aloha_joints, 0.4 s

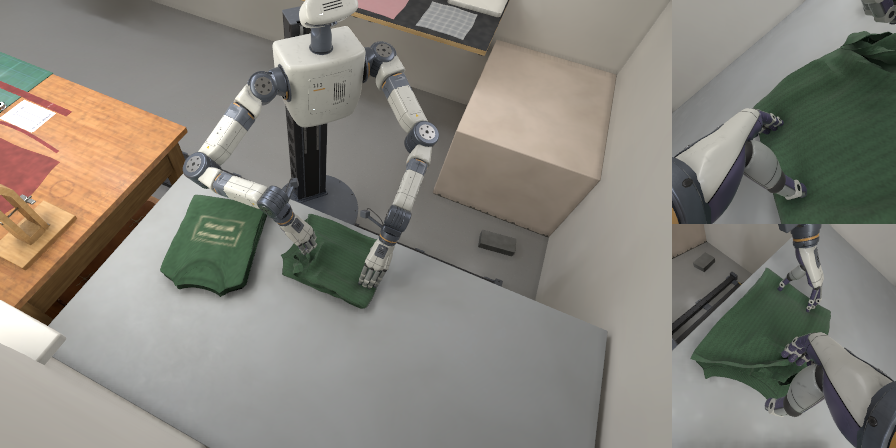R joints 48 54 -41 103 77 -83 -4, 517 -268 99, -23 -8 -97, 73 65 -23, 70, tips 15 4 124, 21 89 125, 4 89 125, -13 90 122, -28 91 108. L joints 73 5 -84 50 83 -45 -6, 680 -75 20, -6 -6 -100, -66 75 -1, 96, tips 16 8 123, 21 -106 124, 4 -107 125, -12 -107 122, -28 -103 103. Torso joints 655. Base. Camera 1209 -477 1299, -49 24 -84, 39 92 4
[1.279, 0.089, -1.474, 0.869, 1.454, -0.791, -0.102, 1.00, 0.016, 0.008, 0.123, 0.021, -0.106, 0.124, 0.004, -0.107, 0.125, -0.012, -0.107, 0.122, -0.028, -0.103, 0.103, 0.831, 0.950, -0.713, 1.794, 1.337, -1.452, -0.063, 0.73, 0.015, 0.004, 0.124, 0.021, 0.089, 0.125, 0.004, 0.089, 0.125, -0.013, 0.090, 0.122, -0.028, 0.091, 0.108, 0.655, 0.000, 0.000, 0.000]

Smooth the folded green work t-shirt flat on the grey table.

[1.273, 0.078, -1.473, 0.846, 1.463, -0.797, -0.118, 1.00, 0.016, 0.008, 0.123, 0.021, -0.106, 0.124, 0.003, -0.106, 0.125, -0.012, -0.106, 0.122, -0.028, -0.105, 0.103, 0.856, 0.917, -0.722, 1.734, 1.323, -1.458, -0.093, 0.73, 0.015, 0.004, 0.124, 0.021, 0.089, 0.125, 0.004, 0.089, 0.125, -0.013, 0.089, 0.122, -0.028, 0.092, 0.108, 0.655, 0.000, 0.000, 0.000]
